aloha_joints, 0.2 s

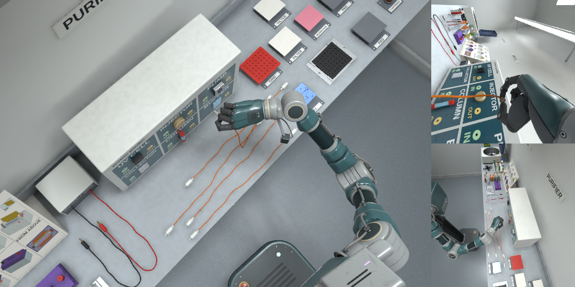R joints 24 32 -4 104 89 -57 -84, 606 -136 287, 76 35 -55, -4 87 50, 1, tips 16 35 106, 24 56 109, 6 46 63, -10 44 55, -22 42 51. Torso joints 795. Base. Camera 292 161 1483, 20 -19 -96, -65 -76 1
[0.423, 0.556, -0.064, 1.812, 1.548, -0.997, -1.467, 0.01, 0.016, 0.035, 0.106, 0.024, 0.056, 0.109, 0.006, 0.046, 0.063, -0.010, 0.044, 0.055, -0.022, 0.042, 0.051, 0.795, 0.000, 0.000, 0.000]

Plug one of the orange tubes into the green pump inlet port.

[0.368, 0.523, -0.038, 1.670, 1.638, -1.010, -1.664, 0.00, 0.021, 0.046, 0.101, 0.021, 0.044, 0.100, 0.006, 0.045, 0.063, -0.010, 0.044, 0.055, -0.021, 0.042, 0.050, 0.795, 0.000, 0.000, 0.000]
